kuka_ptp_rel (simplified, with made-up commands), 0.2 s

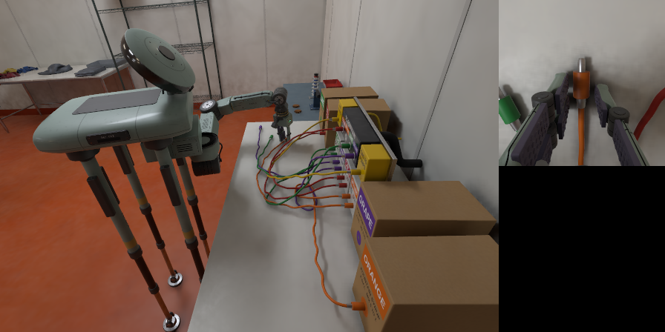R joints -88 101 75 110 -97 -96 -62, 643 258 23, 14 11 -98, 62 -78 0, 28. Torso joints 543. Base. Camera 302 -917 682, 9 82 -56, 98 -16 -8

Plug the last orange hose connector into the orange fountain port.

PTP_REL {A1 -0.06, A2 0.05, A3 0.25, A4 -0.09, A5 0.02, A6 0.24, A7 0.16}
